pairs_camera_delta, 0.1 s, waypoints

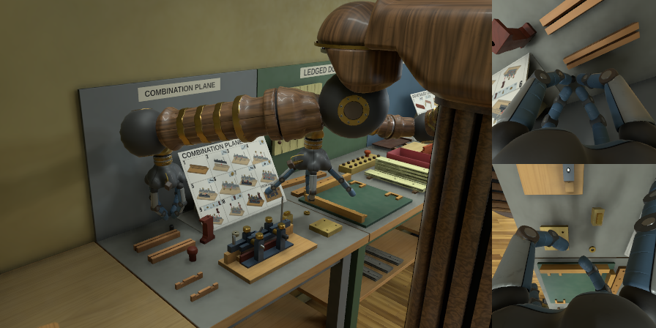R 220 113 1525, -1 94 33, 4 -33 94, 34, tips 0 -27 163, 145 0 159, 0 27 162, -145 0 158. L -258 165 1481, 4 93 35, -48 33 -81, 20, tips 0 21 177, 20 0 177, 0 -19 177, -19 0 176. Base. Camera 728, 1 -94 -33

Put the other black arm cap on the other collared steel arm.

R: position x=+0 y=+1 z=+0 rotation rx=+0.0 ry=+0.0 rz=+0.1 grip=+1 thumb thumb_x=+0 thumb_y=+0 thumb_z=+0 index index_x=+2 index_y=+0 index_z=-2 middle middle_x=+0 middle_y=+0 middle_z=+0 ring ring_x=+0 ring_y=+0 ring_z=+1 | L: position x=+0 y=-8 z=+22 rotation rx=+0.0 ry=+3.1 rz=+0.3 grip=-4 thumb thumb_x=+0 thumb_y=+2 thumb_z=+2 index index_x=+3 index_y=+0 index_z=+2 middle middle_x=+0 middle_y=-4 middle_z=+2 ring ring_x=-4 ring_y=+0 ring_z=+2 | base forward=+0 left=+0 turn_left=+0.0
